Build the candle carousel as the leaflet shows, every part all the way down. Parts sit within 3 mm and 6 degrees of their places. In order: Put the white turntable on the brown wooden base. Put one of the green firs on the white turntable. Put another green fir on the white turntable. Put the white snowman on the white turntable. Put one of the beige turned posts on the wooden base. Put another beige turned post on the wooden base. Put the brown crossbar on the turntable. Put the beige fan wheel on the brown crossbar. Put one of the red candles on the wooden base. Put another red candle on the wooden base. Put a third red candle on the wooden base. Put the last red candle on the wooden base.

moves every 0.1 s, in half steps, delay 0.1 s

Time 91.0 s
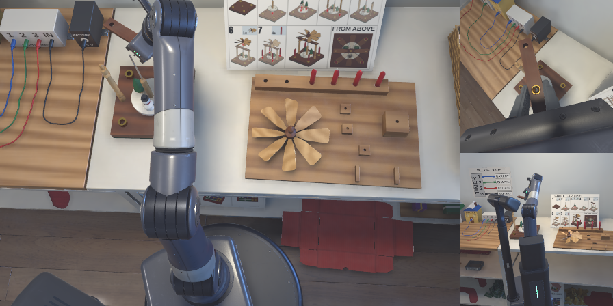C570 R428707389450580533554499584025e455692292

R466526508500464500500
R470526506498462501500
R476528504498462501500
R484528503501466502500
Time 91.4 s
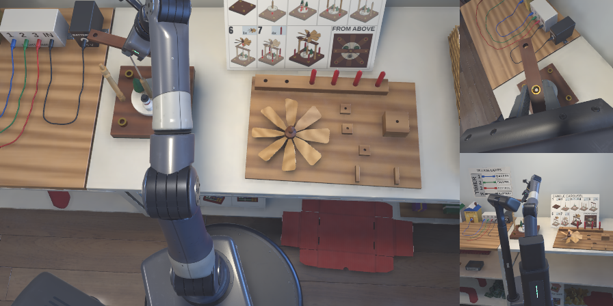C570 R420713391443580517528500596025e455695303

R490524498501470502500
R497518497500480500500
R498512496500486500500
hold
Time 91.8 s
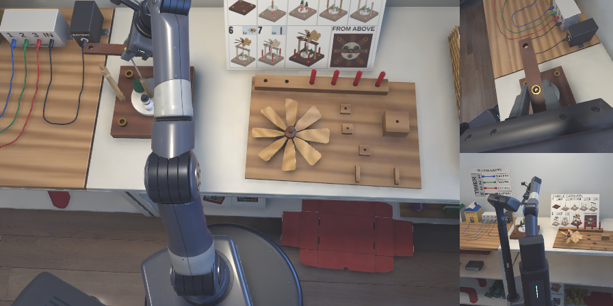C570 R418718392440580504507500600025e454697309

hold
hold
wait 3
R501502497499500498500
R501506497
